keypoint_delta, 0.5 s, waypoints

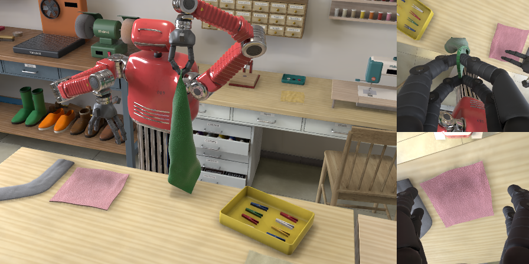R -351 870 1519, 0 100 0, 87 0 -50, 126, tips 18 -74 147, 18 74 147, -18 74 147, -18 -74 147. L -55 572 1471, -6 97 -25, -100 -5 4, 0, tips 20 0 145, 18 -10 146, -18 -4 147, -18 5 146. Camera 1074, 1 49 87, 100 -2 0

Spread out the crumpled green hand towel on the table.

R500500500 L491530474498500500498500501t499475483i500538474m500539470r500462471
